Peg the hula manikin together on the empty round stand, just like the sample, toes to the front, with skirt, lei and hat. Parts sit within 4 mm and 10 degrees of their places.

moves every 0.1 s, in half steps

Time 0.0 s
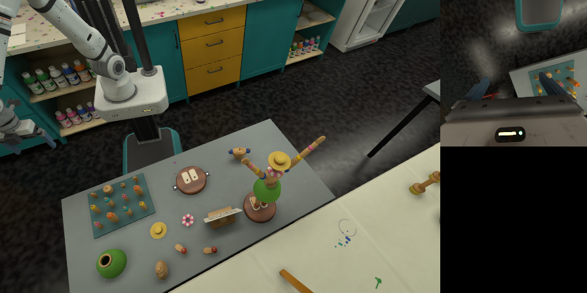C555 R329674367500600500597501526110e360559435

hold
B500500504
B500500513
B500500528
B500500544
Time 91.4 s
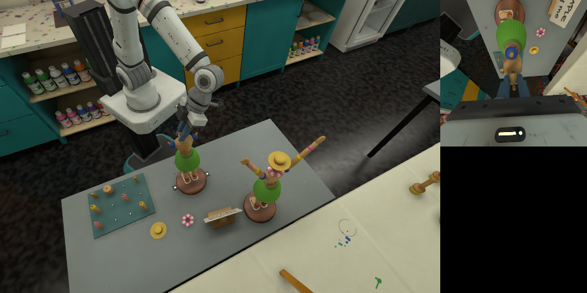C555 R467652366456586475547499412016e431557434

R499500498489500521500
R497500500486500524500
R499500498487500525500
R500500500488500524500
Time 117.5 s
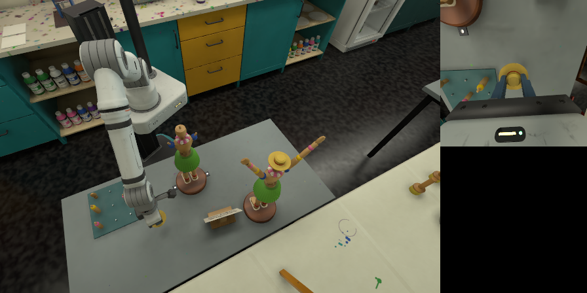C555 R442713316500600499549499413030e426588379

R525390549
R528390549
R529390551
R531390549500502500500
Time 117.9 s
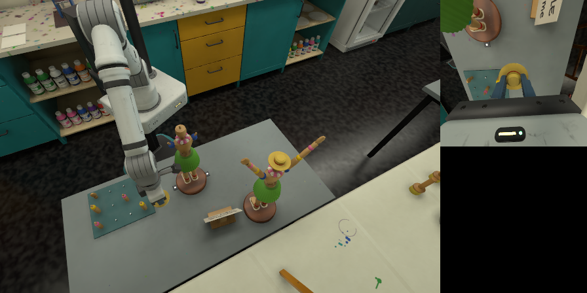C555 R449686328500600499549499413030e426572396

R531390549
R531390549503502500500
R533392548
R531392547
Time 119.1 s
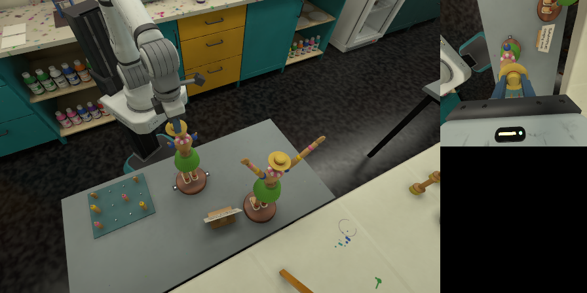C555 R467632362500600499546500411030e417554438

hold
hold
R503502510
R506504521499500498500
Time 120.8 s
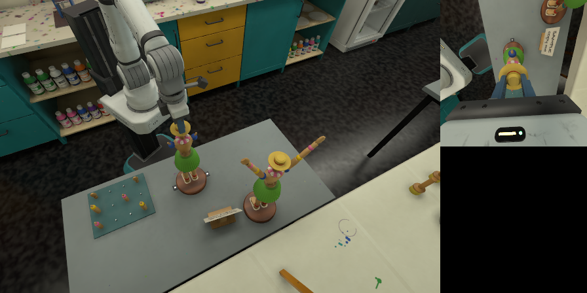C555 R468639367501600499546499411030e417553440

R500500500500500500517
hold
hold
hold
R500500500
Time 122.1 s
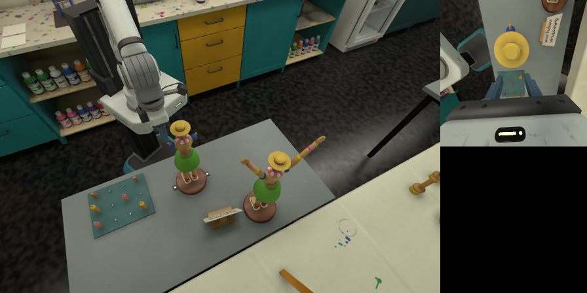C555 R453641360501600500546499411047e414553440

R404568461
R405574463
R406578464500502503500
R406578464
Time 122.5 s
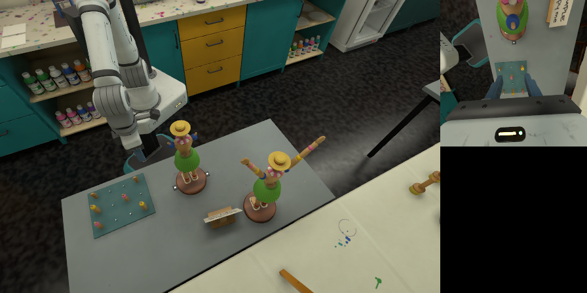C555 R435655352501600500546500411047e413554433

R407580466
R410584469
R413586469
R413584469
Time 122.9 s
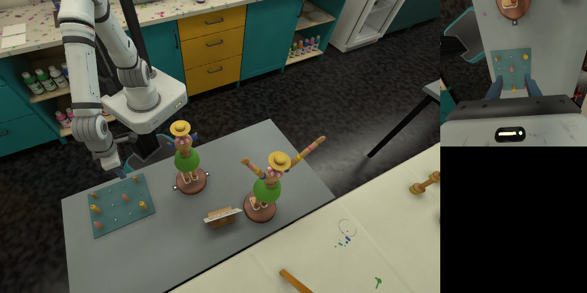C555 R415673345500600500545500411047e410558419

R411586468
R411586468500500500500
R413586467
R413584467
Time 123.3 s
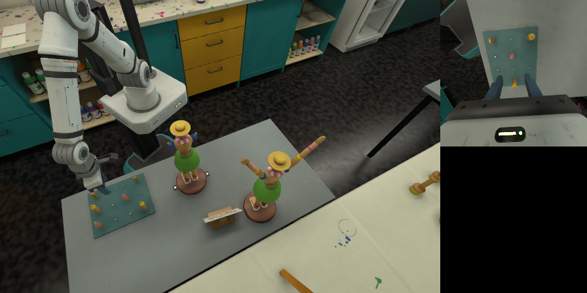C555 R396692338501600500545500411047e402566402

R412584465
R412580462
R424568465
R442552472
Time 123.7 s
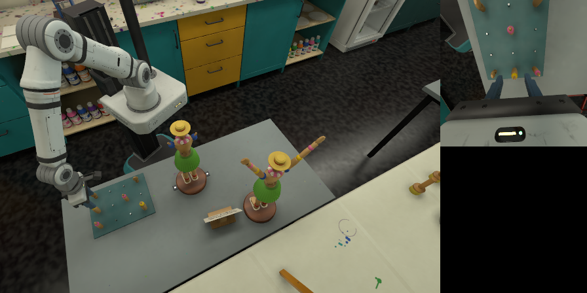C555 R377709331501600501545500411047e391578388

R468528485
hold
hold
hold
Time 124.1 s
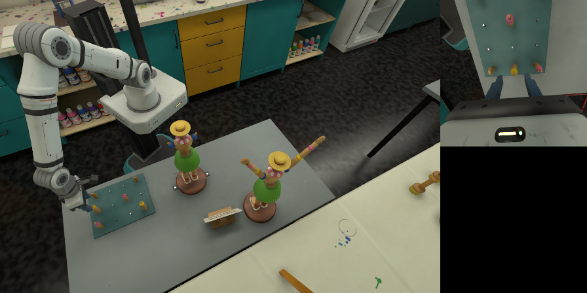C555 R373712329500600500545500411047e389581385

R500526497498500501494
R500552497
R502560499
R500554500
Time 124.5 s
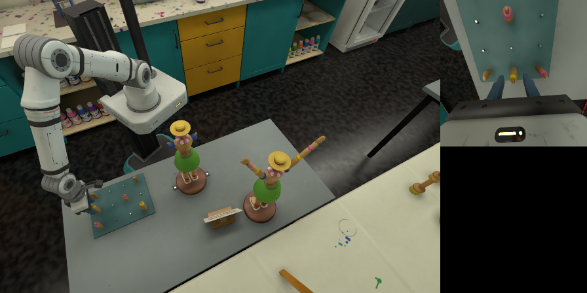C555 R374722329500600500545500411041e388586381

R500548500
R500540500
R500522500
R500506500
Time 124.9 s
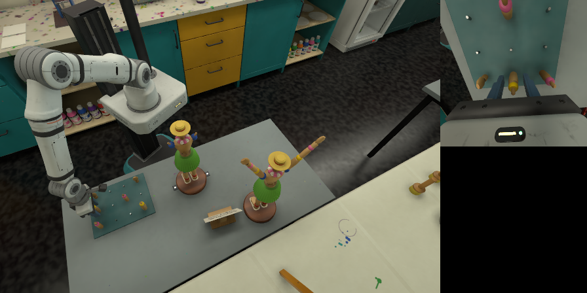C555 R373729329500600500545500411041e387592376

hold
hold
R500500500499500498460
hold
hold
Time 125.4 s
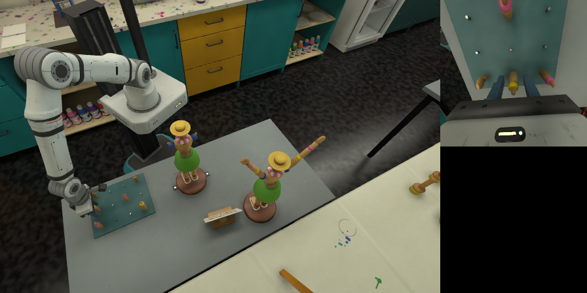C555 R373729329500600499545499411040e386592376

hold
hold
hold
hold
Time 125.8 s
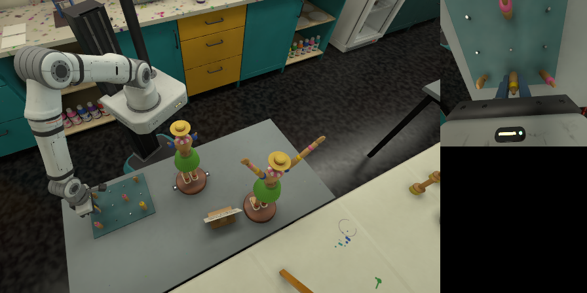C555 R373729329500600499545499411018e386592376

hold
R501488502
R502466503
R516442510
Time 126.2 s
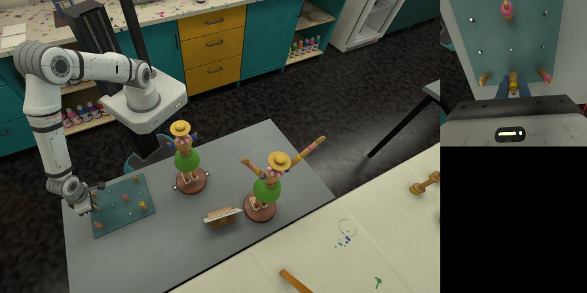C555 R374724329500600499545499411018e387589378

R537424527
R556418545501500502500
R567422557
R570430564500502503500
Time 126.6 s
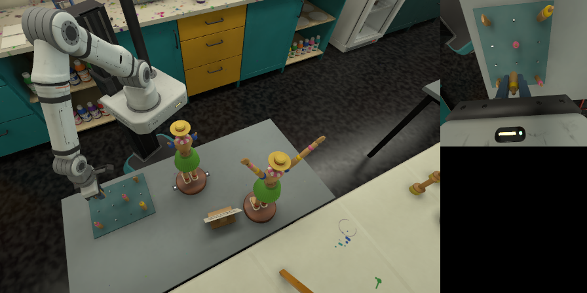C555 R386708339499600498545499411018e395575391

R570434570498502507500
R569436573496500511500
R571440574496500511500
R571442574496500511500
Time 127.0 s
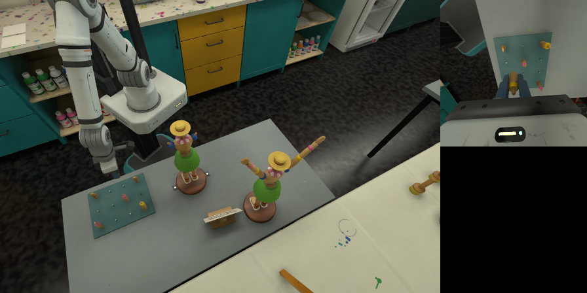C555 R402694355491599495545499411018e406562410

R571442574494500512500
R573444575494500512500
R573444575496500511500
R574444572497502512500
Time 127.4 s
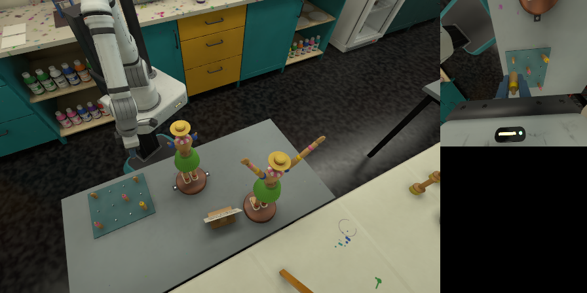C555 R416683369483598490545499411018e412554433

R575444571495502514500
R579446565494500512500
R582444563494500512500
R584444556495500514500
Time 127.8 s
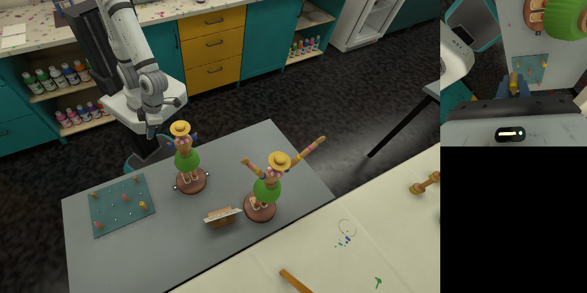C555 R435669385472595485545499411018e410552449

R588442551495502514500
R594442539496502511500
R599440526496500511500
R603442506495500514500
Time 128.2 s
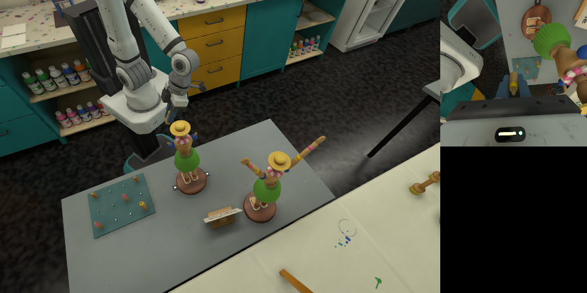C555 R455656393463591481544499410018e412552450

R604446480497502512500
R598452454497502510500
R589458433496500508500
R575468427497500505500
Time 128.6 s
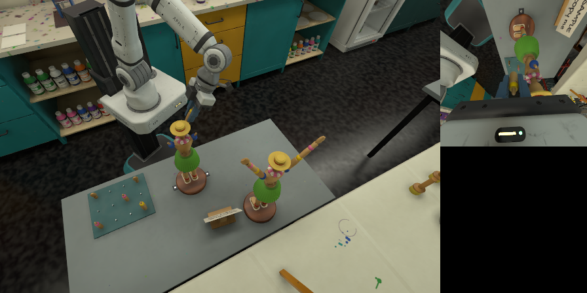C555 R475646382456588479543500410018e428555441

R554478430498500504500
R532488450
R513496477
hold
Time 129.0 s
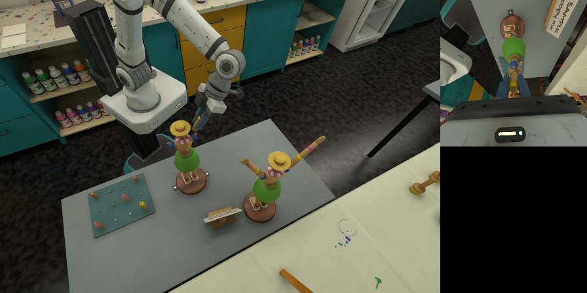C555 R481644374455587479543501410018e436558434

R500498500
R500500500498500501500
R500500500
hold
